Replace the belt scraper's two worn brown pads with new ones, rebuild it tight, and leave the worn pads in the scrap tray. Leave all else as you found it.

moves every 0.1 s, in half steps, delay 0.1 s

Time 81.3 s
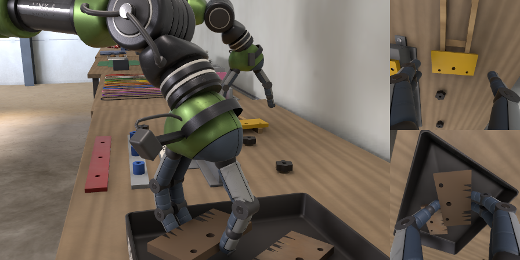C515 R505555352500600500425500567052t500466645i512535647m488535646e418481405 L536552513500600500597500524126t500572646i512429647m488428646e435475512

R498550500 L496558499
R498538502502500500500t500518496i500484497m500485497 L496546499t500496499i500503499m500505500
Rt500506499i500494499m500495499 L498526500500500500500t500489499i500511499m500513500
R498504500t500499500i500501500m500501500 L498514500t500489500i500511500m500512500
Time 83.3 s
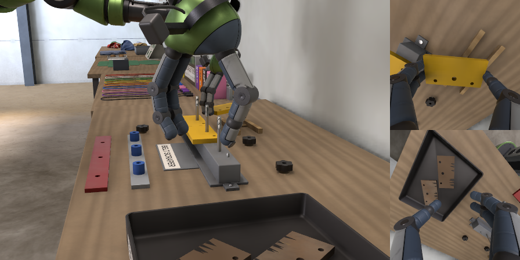C515 R505527367499600500417500555051t500467645i512535646m488535646e411481407 L522553521500600499574500568104t500560645i512439647m488439647e426478512

R496464576502478498500 L455498523500452500500
R497474555502484500500m500502500 L455500523500452502500
R497486531 L455498523502454502500
L455500523502454502500
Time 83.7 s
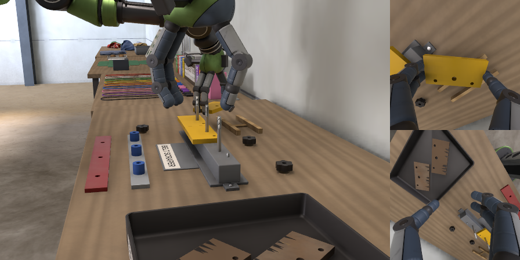C515 R505521379500600500411500545060t500461646i512538646m488538647e406480407 L515553525500600499552501586104t500560645i512439647m488439647e422479512

L457500523500454500500
L457498523500454500500
L457498523500454500500
L455498523500454502500
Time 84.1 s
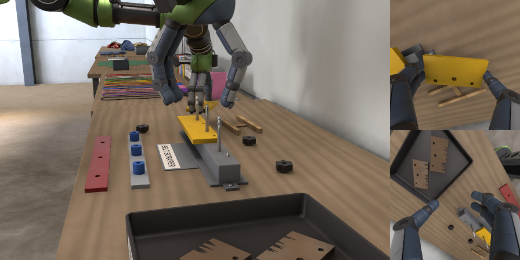C515 R505521380500600500410500544060t500461646i512538646m488538647e406480407 L508553529500600500527500596104t500560645i512439647m488439647e419479512

L457498523500452500500
L459498523500452500500
L459500523500454500500
L459500523500454502500
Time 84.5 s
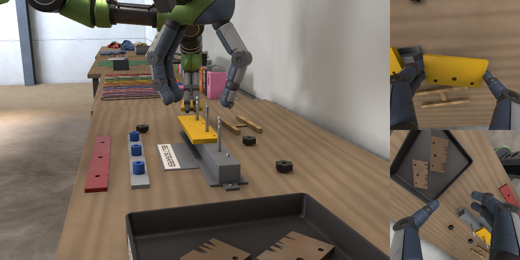C515 R505521380500600500410500544060t500461646i512538646m488538647e406480407 L501553533501600500498500600104t500560645i512439647m488439647e416480513

L457502523500454502500
L459508523500454500500
L467534519500462500500
L474558514500472500500
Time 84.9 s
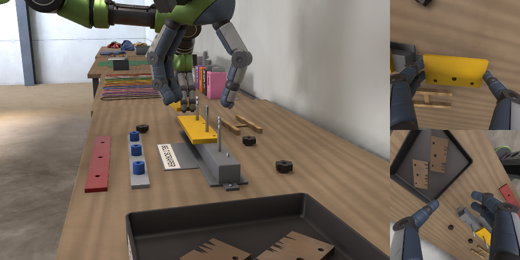C515 R505521380500600500410500544060t500461646i512538646m488538647e406480407 L494554537500600500472501596104t500560645i512439647m488439647e415480514

L485564508500484502500
L492554503500492500500t500479502i500516502m500518502
L498530500t500493501i500506501m500506501
L498512500t500501500i500499500m500499500
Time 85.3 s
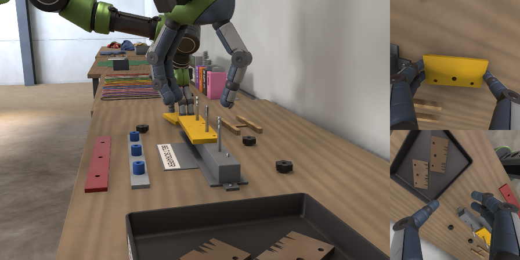C515 R505521380500600500410500544060t500461646i512538646m488538647e406480407 L492564538500600500462500593104t500561645i512439647m488439647e417480514

L498498500t500502500i500498500m500498500
L498494500t500503500i500497500m500497500
L498482500t500504500i500496500m500496500
L500474500500506500500t500505500i500496500m500496500
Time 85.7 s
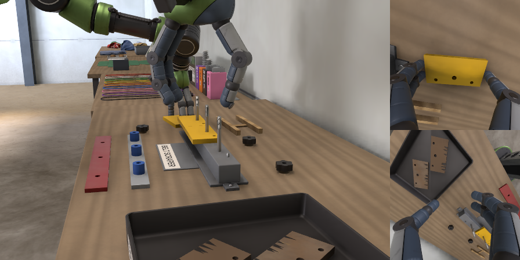C515 R505521380500600500410500544060t500461646i512538646m488538647e406480407 L492565538500600500462501593111t500564645i512436647m488436647e417480514

L498472500500536500500t500503500i500499500m500499500
L498480498500568500500t500495501i500505500m500505500
L496488499500594500500i500505500
L498494500500604500500t500494501i500508500m500505500
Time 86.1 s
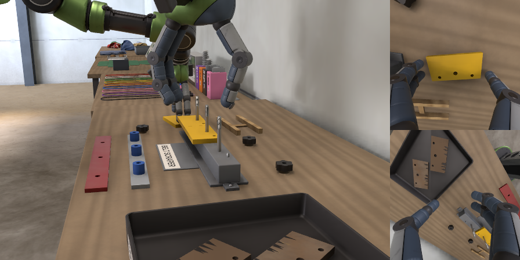C515 R505521380500600500410500544060t500461646i512538646m488538647e406480407 L492561538500600499485501599112t500565645i512436647m488436647e413480514

L498498500500606500500t500495500i500505500m500505500
L498498502498606500500t500492500i500508500m500509500
L498500500498606500500t500498500i500501500m500502500
L498498500498606500500t500491501i500508501m500507501
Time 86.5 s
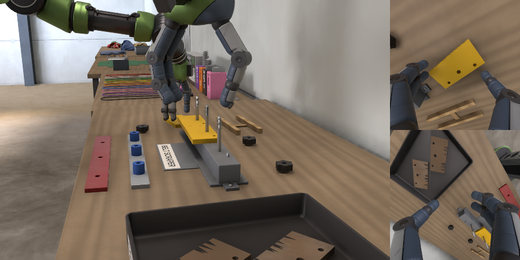C515 R505521380500600500410500544060t500461646i512538646m488538647e406480407 L492560538498600498546502589096t500557646i512444647m488444646e403481513

L498500500500604498500t500494500i500506500m500507500
L498498502500598498500t500489500i500511500m500512500
L498498502500572498500t500497500i500502500m500503500
Lt500486499i500510500m500510500
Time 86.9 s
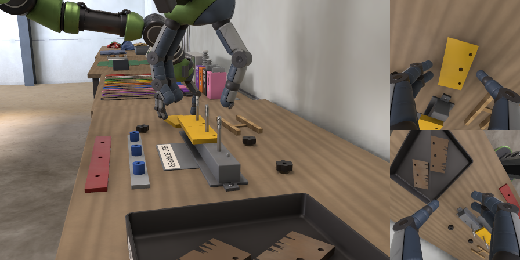C515 R505521380500600500410500544060t500461646i512538646m488538647e406480407 L492560538497600499588503548079t500549646i512452647m488453647e397481512

L498498502t500497500i500504500m500503500
Lt500492499i500507499m500508499
Lt500503500i500499500m500499500
L498500500i500499500
L496510499
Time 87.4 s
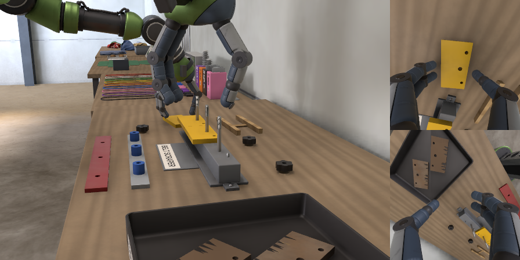C515 R505521380500600500410500544060t500461646i512538646m488538647e406480407 L492560538498600499592503538066t500541645i512458647m488459646e396481512

L496520499
L496526499502500498500
L498524500t500497500i500503500m500503500
L498518500t500488500i500512500m500512500
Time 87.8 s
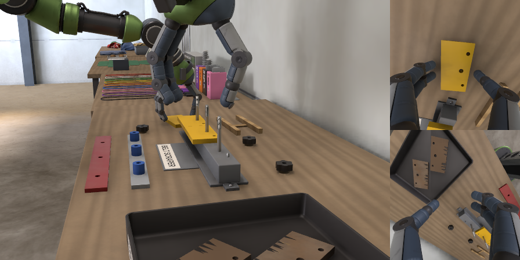C515 R505521380500600500410500544060t500461646i512538646m488538647e406480407 L492563538498600499592502538071t500545646i512457647m488456647e397481512

L498510500
Lt500488500i500512500m500512500
Lt500495500i500501500m500502500
Lt500491498i500506499m500506499
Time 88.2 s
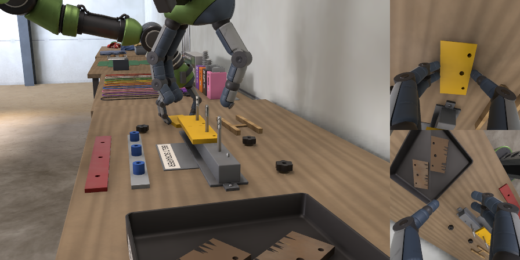C515 R505521380500600500410500544060t500461646i512538646m488538647e406480407 L492565538499600500592501538055t500537646i512465647m488465647e397481512

Lt500482495i500513497m500512497
L494490499t500475492i500519495m500518495
L496468501t500476494m500518496
L498432500500498500500t500476493i500520495m500520495
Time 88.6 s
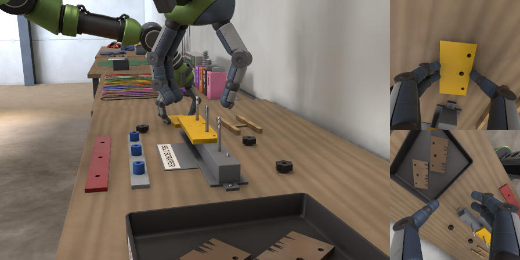C515 R505521380500600500410500544060t500461646i512538646m488538647e406480407 L492564538499600500592501538052t500535645i512466647m488466646e397481512

L498398500500494500500t500476494i500521495
L497376494
L500368486
L508380460500508500500
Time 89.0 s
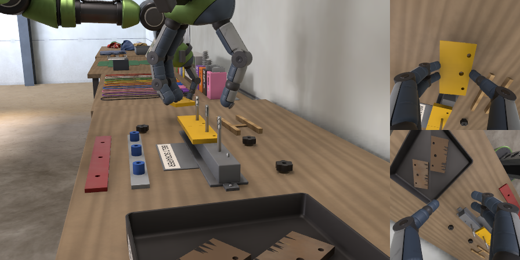C515 R505521380500600500410500544060t500461646i512538646m488538647e406480407 L492547538499600500591501540052t500535645i512466646m488466646e393481511

L513402429500522500500
L520436398500526502500
L523466377498522502500
L525488366498514500500
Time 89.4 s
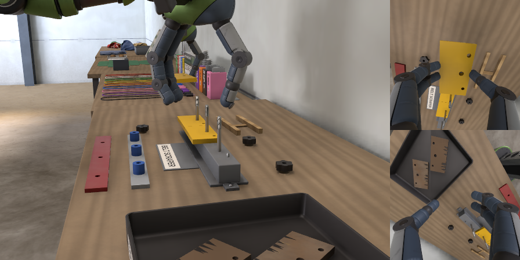C515 R505521380500600500410500544060t500461646i512538646m488538647e406480407 L494532526498600500595501530052t500535645i512466646m488466646e392481512

L525496364498508500500
L525498364500506498500
L525498364498504500500
L525498364498504500500
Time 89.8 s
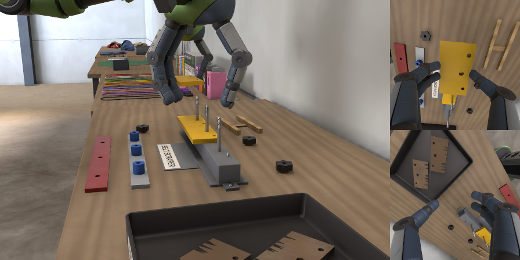C515 R505521380500600500410500544060t500461646i512538646m488538647e406480407 L499531502498600500597501525052t500535645i512466646m488466646e397481513

L525500364498504500500
L525500364498506500500
L525498364
L527498366498506500500
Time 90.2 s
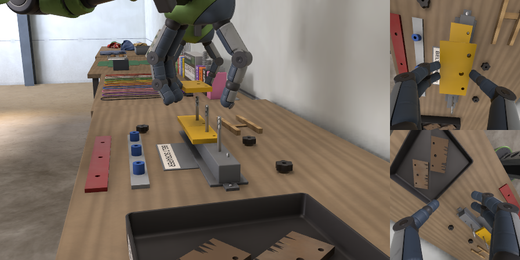C515 R505521380500600500410500544060t500461646i512538646m488538647e406480407 L503531479498600500597502522052t500535645i512466646m488466646e407481510

L525498366
L525498366500504498500
L525498366500504498500
L524502373500504498500
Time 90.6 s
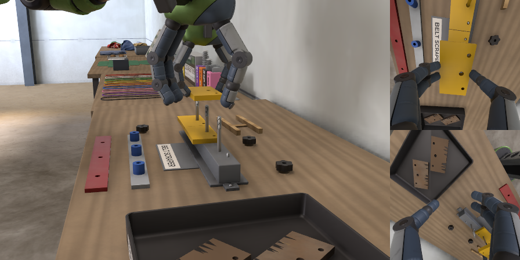C515 R505521380500600500410500544060t500461646i512538646m488538647e406480407 L508531456498600500598502520052t500535645i512466646m488466646e418479501

L520508385498504500500
L514520421
L506530459498502500500
L500526488
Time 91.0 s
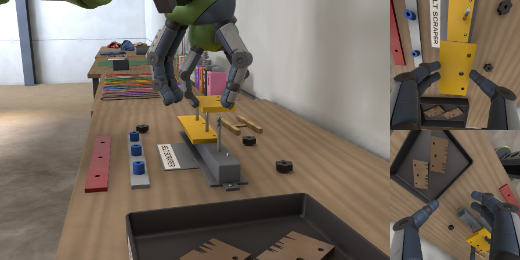C515 R505521380500600500410500544060t500461646i512538646m488538647e406480407 L512534438498600500598502518052t500535645i512466646m488466646e428474490

L498514500
hold
hold
hold
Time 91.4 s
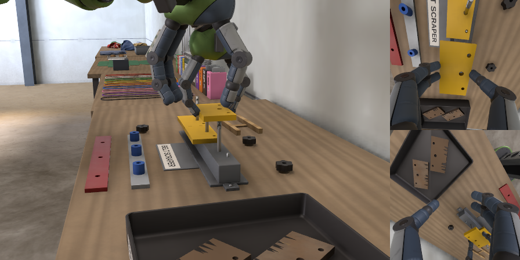C515 R505521380500600500410500544060t500461646i512538646m488538647e406480407 L512537437498600500598502518052t500535645i512466646m488466646e429474489

hold
L498502500
L498506502
L498508502
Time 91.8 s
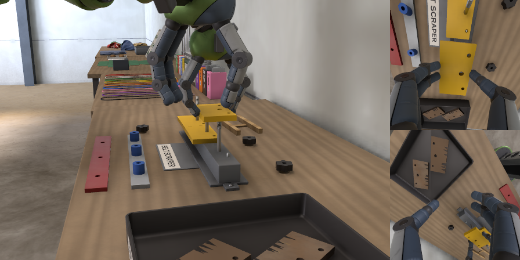C515 R505521380500600500410500544060t500461646i512538646m488538647e406480407 L512537437498600500598502518052t500535645i512466646m488466646e429474489

L498508502
L496508503
L496510503
hold
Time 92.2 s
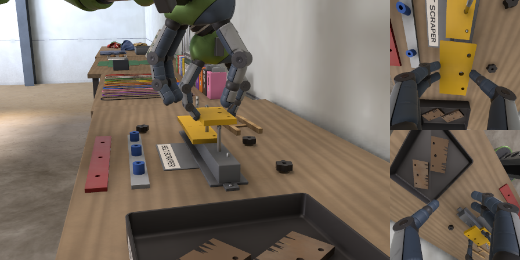C515 R505521380500600500410500544060t500461646i512538646m488538647e406480407 L512539437498600500598502518052t500535645i512466646m488466646e429473489

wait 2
L498498500
hold
L498506500
L498522502
L498542502
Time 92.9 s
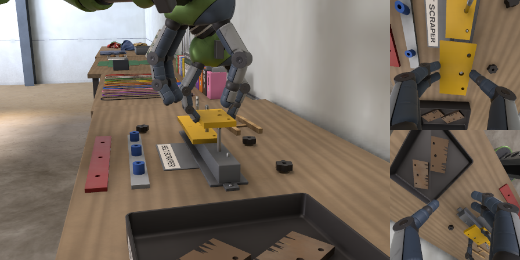C515 R505521380500600500410500544060t500461646i512538646m488538647e406480407 L512540437498600500598502518052t500535645i512466646m488466646e429473489

L498560500
L496562501
L496552501
L498538502
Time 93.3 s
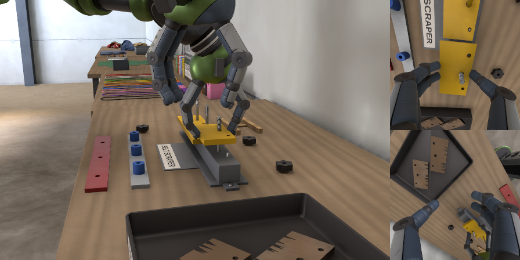C515 R505521380500600500410500544060t500461646i512538646m488538647e406480407 L512549437498600500598502518052t500535645i512466646m488466646e431473487

L498526502
R493500509500496498500t500505500i500495500m500495500 L498518502t500487498i500512498m500512498
R486504525500492498500 L498508500500500500500t500499500i500501500m500501500
R474510551500484500500t500505500i500495500m500495500 Lt500501500i500499500m500499500
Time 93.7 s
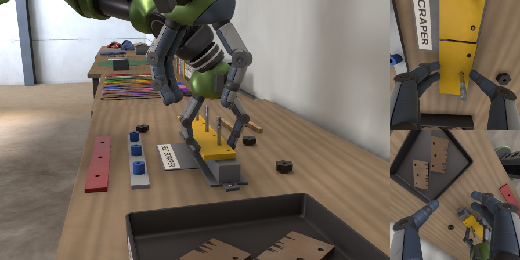C515 R505521380500600500410500544059t500462646i512538646m488537647e406480407 L512554437498600500598502518052t500535645i512466647m488466646e432472486

R458516582500476500500t500501500i500499500m500499500 Lt500502500i500498500m500497500
R448520604500468500500t500507499i500495500m500495499 Lt500503500i500497500m500497500
R438524619500464500500t500502500i500498500m500498500 L496496503t500507500i500493500m500493500
R437526624500462500500t500506499i500496499m500495499 L496486503t500507500i500493500
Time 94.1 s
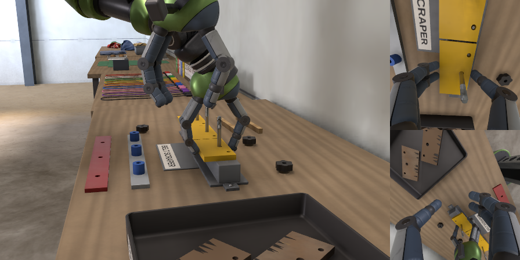C515 R499524392500600500405500533049t500467646i512533646m488533647e397479406 L512555437498600500598502518058t500538645i512463647m488463647e432472486

R435528626502462500500t500499500i500499500m500500501 L496470503t500505500i500495500
R435528628502462500500m500501500 L496446503i500498500
R435526628502462500500m500501500 L491420507
R437534625502462500500 L477406522t500494501i500505500m500505500
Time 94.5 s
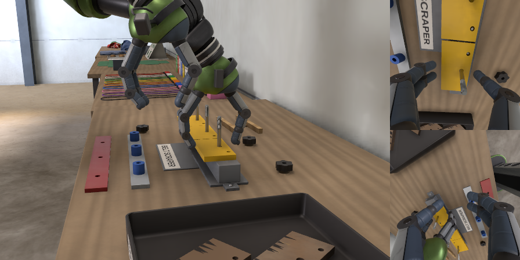C515 R489528413500600499401500511044t500469645i512531646m488531647e387475397 L512551437498600500598502518070t500544645i512457647m488457647e431472487

R438548619502464500500 L452410544
R446568604502468500500 L428434568500500500500t500489500i500511500m500511500
R458590580500476500500 L410462583t500495500i500504500m500504500
R474598555502484502500 L402480586500500498500t500498500m500501500
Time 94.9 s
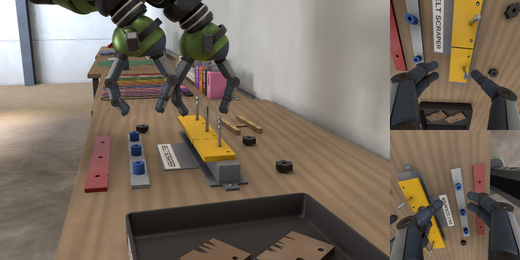C515 R479536432501600499401501490045t500468645i512531646m488531646e389474384 L506537443498600500598502518057t500538646i512462647m488465647e422477495

R489588530500492502500 L399492589t500497500i500502500m500502500
R496560511 L399500593t500488497i500509498m500511498
R496530503 L399500593t500498500i500502500m500501500
L401508591t500490498i500508499m500507499
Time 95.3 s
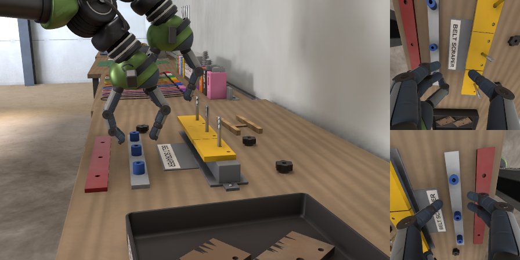C515 R476551439500600500401500483045t500468645i512531646m488531646e394475383 L489534458500600500598501518046t500532645i512467646m488470646e405481509

R498502500 L405526588502500498500t500504502i500499501m500496501
L417550576t500503501
L438576556
L463584534
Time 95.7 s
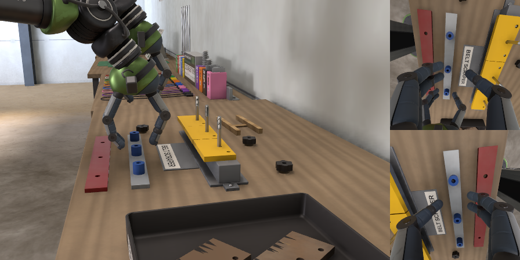C515 R476552439500600500401500483045t500468645i512531646m488531646e394475383 L473538473500600500598500518042t500530645i512470647m488471647e387480522

L482576517t500501500
L493554505
L498530500
hold
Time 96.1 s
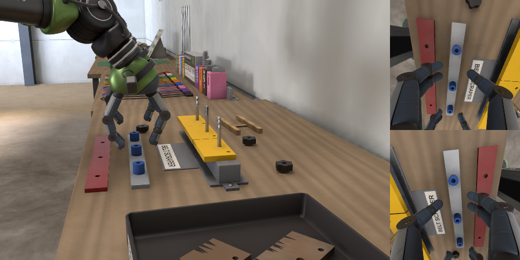C515 R476552439500600500401500483045t500468645i512531646m488531646e394476383 L469550478500600500598500518045t500532646i512469647m488469647e383479525

hold
hold
hold
hold
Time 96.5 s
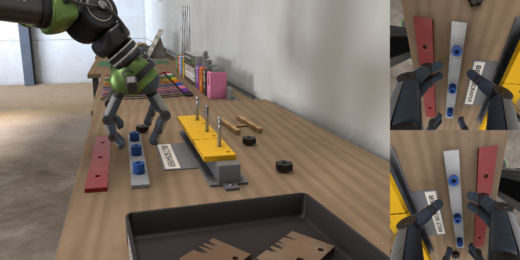C515 R476552439500600500401500483045t500468645i512531646m488531646e394476383 L469552478500600500598500518045t500532646i512469647m488469647e384479525

L502498498
R500500500
hold
hold
hold
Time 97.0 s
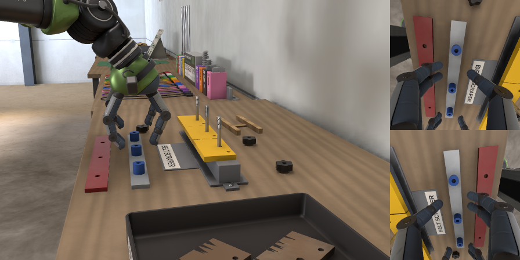C515 R476552439500600500401500483045t500468645i512531646m488531646e394476383 L469552478500600500598500518045t500532646i512469647m488469647e384479525

Lt500502500i500498500m500498500
Lt500512503i500489503m500489503
Lt500526504i500478503m500478503
Lt500534501i500465501m500465501
Lt500531497i500467497m500467497
Lt500520496
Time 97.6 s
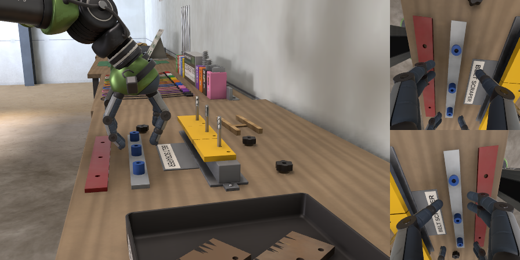C515 R476552439500600500401500483045t500468645i512531646m488531646e394476383 L469552478500600500598500518090t500555650i512448650m488448650e384479525

hold
hold
hold
Rt500498501i500502501m500502501
Rt500488503i500511503m500511503
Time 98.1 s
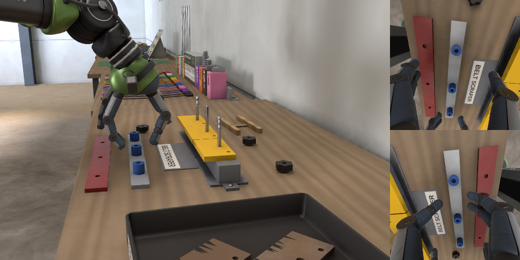C515 R476552439500600500401500483045t500468645i512531646m488531646e394476383 L469552478500600500598500518126t500575646i512427647m488427647e384479525

Rt500478504i500522503m500526503
Rt500465501i500535501m500532501
Rt500467497i500533497m500529498
Rt500478496m500520497
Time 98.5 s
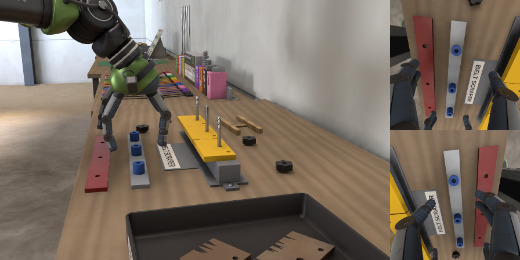C515 R476552439500600500401500483088t500447649i512552650m488553650e394476383 L469552478500600500598500518126t500575646i512427647m488427647e384479525

Rm500512497
Ri500504499
hold
R500502500t500505500i500495500m500496500 L500502500t500495500i500505500m500505500
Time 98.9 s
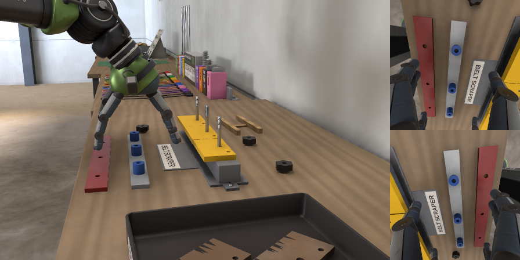C515 R476552439500600500401500483126t500425646i512574647m488573647e394476383 L469552478500600500598500518126t500575646i512427647m488427647e384479525

R498508500i500495500m500495500 L500508500
R498514500t500511500i500489500m500488500 L500514500t500489500i500512500m500512500
R498518500t500511500i500489500m500489500 L498518500t500489500i500511500m500511500
R498520500t500511500i500489500m500489500 L498520502t500489500i500511500m500511500
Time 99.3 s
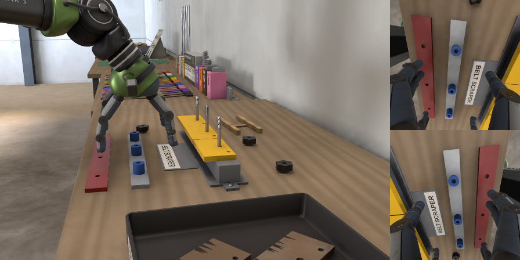C515 R476554439500600500401500483114t500434646i512565647m488564647e394476383 L469554478500600500598499518113t500566646i512436647m488436647e384479525

R500520500t500510500i500489500m500489500 L498520502t500490500i500511500m500511500
R498520500t500510500i500489500m500489500 L498518500498500500500t500490500i500511500m500511500
R498518500t500510500i500489500m500489500 L498520500t500490500i500511500m500511500
R498518500t500510498i500489497m500489496 L498520500t500490499i500511496m500511496
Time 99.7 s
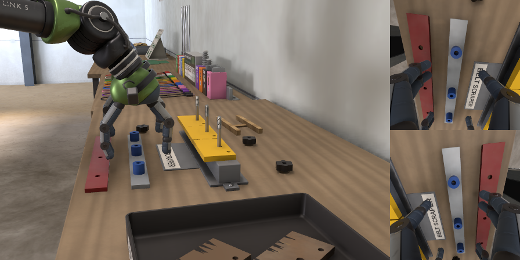C515 R476557439500600500401500483087t500447646i512551647m488551647e395476384 L469557478500600500598500518087t500553646i512449647m488449647e385479524

R498520500t500510494i500489492m500489492 L500520500t500490494i500511491m500512491
R500526500t500512489i500488487m500487486 L500526500t500489490i500513486m500513486
R500538500t500513485i500489486m500489487 L500536500t500487485i500510487m500510487
R500546500t500506499i500497500m500497500 L498546500t500493498i500502500m500502500
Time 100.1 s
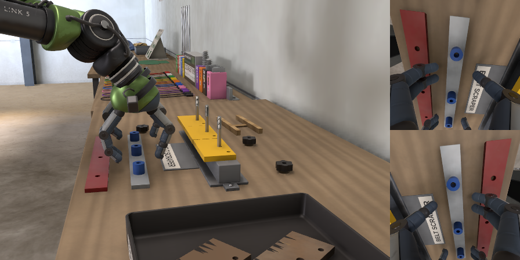C515 R476561439500600500401500483057t500461638i512536637m488535636e396476385 L469561478500600500598500518057t500540639i512465636m488466636e385479524

R498546500t500501498i500499498m500500498 L500546500500502500500t500499498i500500498m500500498
R498538500t500507496i500492497m500492497 L498538500t500494496i500508498m500508498
R498524500t500509494 L498522500t500491493i500510495m500510495
Rt500510496i500491497m500491497 L496514501t500490495i500509497m500509497
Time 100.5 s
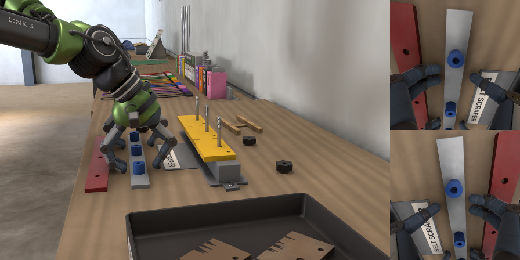C515 R476568440501600500401501483044t500468632i512529633m488529632e398477386 L470568478500600500599500517045t500532632i512471632m488471632e387480522

Rt500509499i500489499m500489499 Lt500492498i500511499m500511499
Rt500512500i500500499m500500499 Lt500488500i500508500m500505500
Rt500502499i500499499m500499499 Lt500497499i500502499m500502499
Rt500506496i500496497m500496497 Lt500493496i500504497m500504497
